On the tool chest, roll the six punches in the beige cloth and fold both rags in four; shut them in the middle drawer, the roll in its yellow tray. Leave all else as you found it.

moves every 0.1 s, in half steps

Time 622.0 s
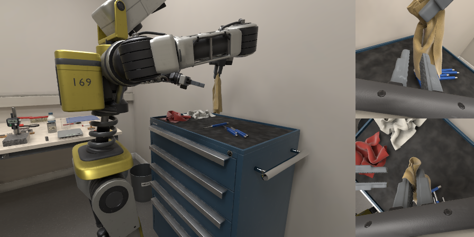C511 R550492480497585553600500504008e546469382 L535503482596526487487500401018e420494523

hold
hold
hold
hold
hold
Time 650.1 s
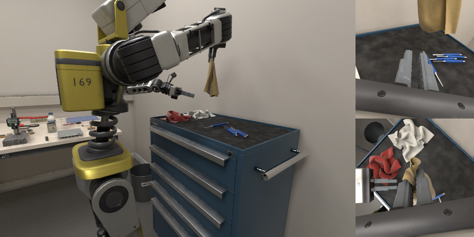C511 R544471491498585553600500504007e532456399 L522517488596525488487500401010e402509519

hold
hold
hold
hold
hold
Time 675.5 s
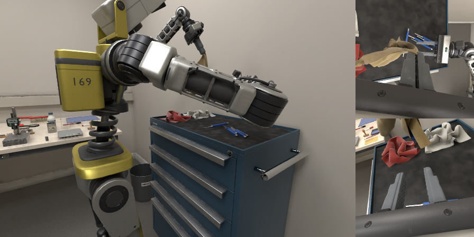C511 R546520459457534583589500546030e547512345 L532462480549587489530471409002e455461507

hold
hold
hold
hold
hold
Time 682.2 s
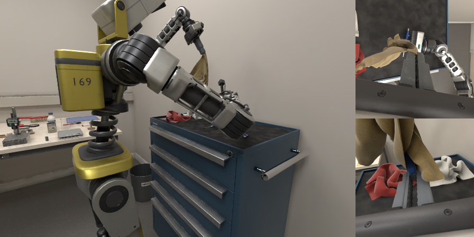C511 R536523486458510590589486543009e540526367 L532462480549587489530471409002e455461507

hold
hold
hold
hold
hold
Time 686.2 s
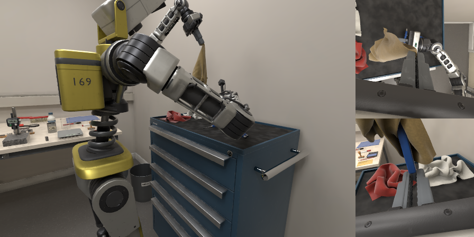C511 R536523486458510590590487543009e540526367 L531450481549587489530471409002e455454503

L500502500
hold
hold
hold
hold
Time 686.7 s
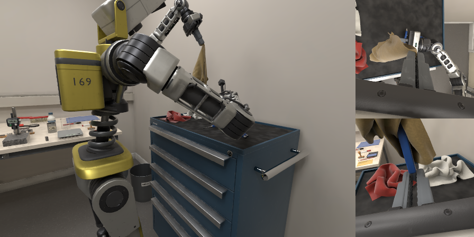C511 R536523486458510590590487543009e540526367 L531451481549587489530471409002e455454503

hold
hold
hold
hold
hold
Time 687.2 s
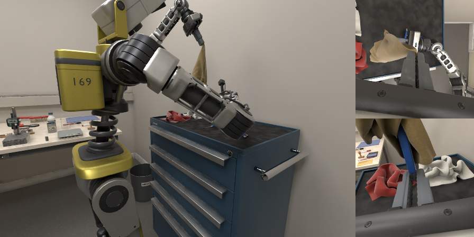C511 R536523486458510590590487543009e540526367 L531451481549587489530471409002e455454503

hold
hold
hold
hold
hold
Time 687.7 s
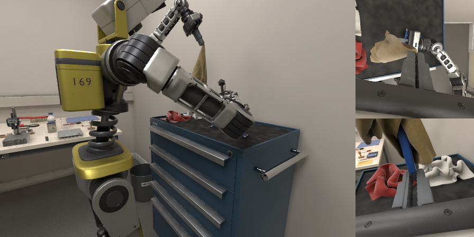C511 R536523486458510590590487543009e540526367 L531451481549587489530471409002e455454503

hold
hold
hold
hold
hold
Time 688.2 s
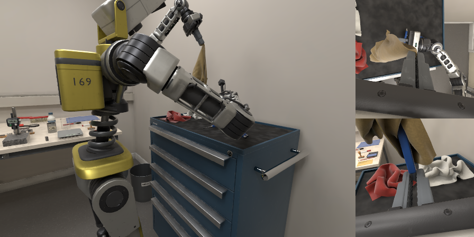C511 R536523486458510590590487543009e540526367 L531451481549587489530471409002e455454503

hold
hold
hold
hold
hold
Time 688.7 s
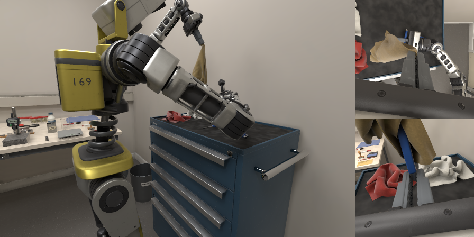C511 R536523486458510590590487543009e540526367 L531451481549587489530471409002e455454503

hold
hold
hold
hold
hold
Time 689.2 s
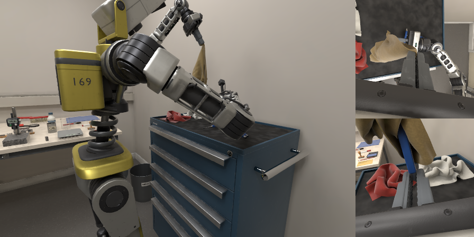C511 R536523486458510590590487543009e540526367 L531451481549587489530471409002e455454503

hold
hold
L500498500
L499492501
L497486500
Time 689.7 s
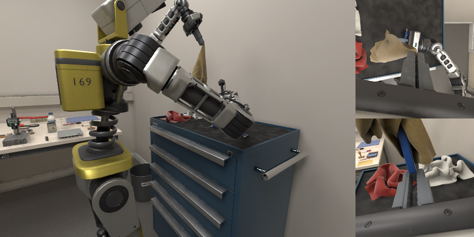C511 R536523486458510590590487543009e540526367 L530450481549587489530471409002e455453503

L496482499e493482493
L497482500e491478492
L496480501e491480492
L497482500e494482492
L497482500
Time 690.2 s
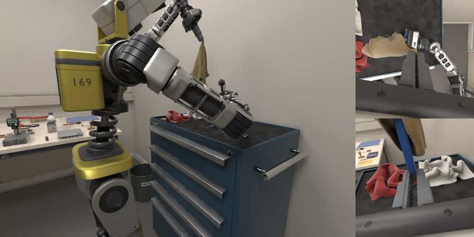C511 R536522486458510590590487543009e540526367 L530445481549587489530471409002e453448501

L497482500
L497482500
L497482500
L497482500
L496482501
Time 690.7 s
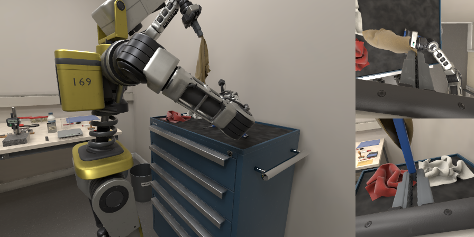C511 R536523486458510590590487543009e540526367 L529440481549587489530471409002e454445498

L496482501
L497482500
hold
L500496500
hold
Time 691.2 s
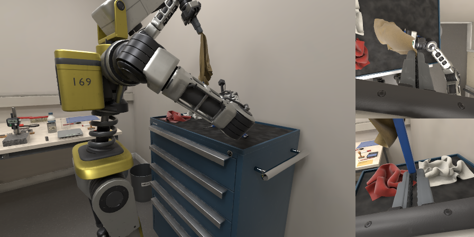C511 R536522486458510590590487543009e540526367 L528437481549587489530471409002e454443496

hold
hold
hold
hold
hold
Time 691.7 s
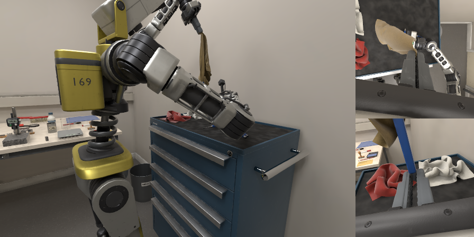C511 R536522486458510590590487543009e540526367 L528437481549587489530471409002e454443496

hold
hold
hold
hold
hold
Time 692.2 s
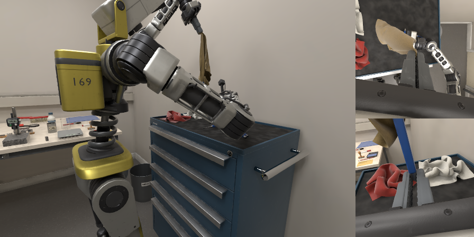C511 R536522486458510590590487543009e540526367 L528437481549587489530471409002e454443496

hold
hold
hold
hold
hold
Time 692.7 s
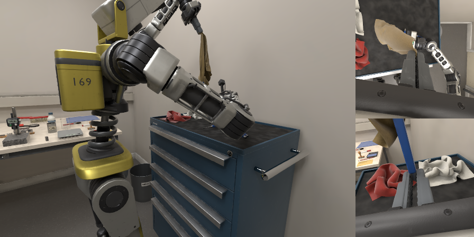C511 R536522486458510590590487543009e540526367 L528437481549587489530471409002e454443496

L499492501
L497484500
L496480499
L496478499
L496478501
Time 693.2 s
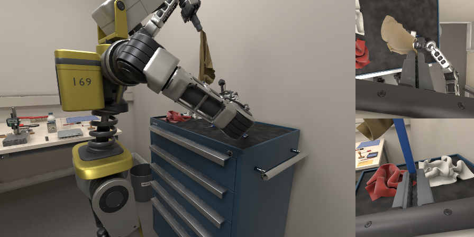C511 R536522486458510590590487543009e540526367 L528433481549587489530471409002e454440493

L496480501
L497480500
L497480500
L497480500
L497480500
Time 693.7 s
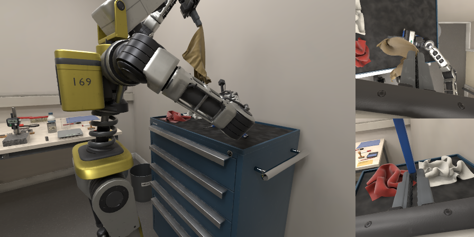C511 R536522486458510590590487543009e540526367 L527428481549587489530471409002e455436488

L496480501
L496478501
L497478500
L497478500
L497484500
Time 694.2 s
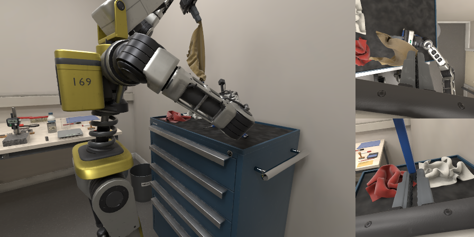C511 R536522486458509590590487543009e540526367 L526423481548587489530471409002e456432481

hold
hold
hold
hold
hold
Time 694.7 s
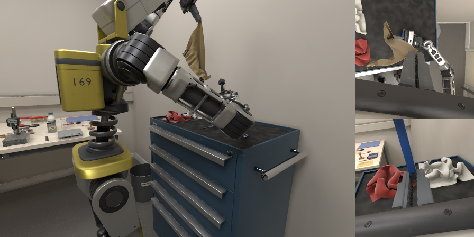C511 R536521486458509590589487543009e540526367 L526423481548587489530472409002e456432480

hold
hold
hold
hold
hold
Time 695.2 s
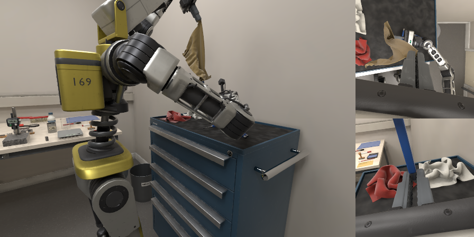C511 R536521486458509590589487543009e540526367 L526423481548587489530471409002e456432481

hold
hold
hold
hold
hold
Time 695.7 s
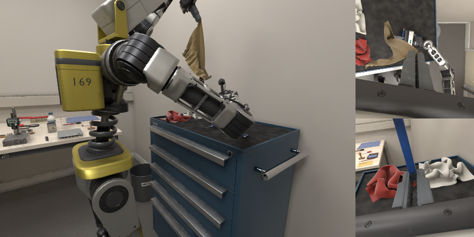C511 R536521486458509590589487543009e540526367 L526423481548587489530471409002e456432481

R501514499
R501518499
R501520499
R504522499
R504524499
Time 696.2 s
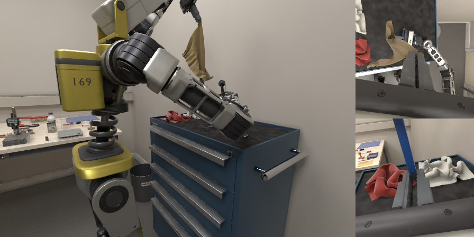C511 R536523486458509590589486543009e539527367 L526423482548587489531472409002e456432481

R501524499
R501524499
R503508500
R503510500
R503510500
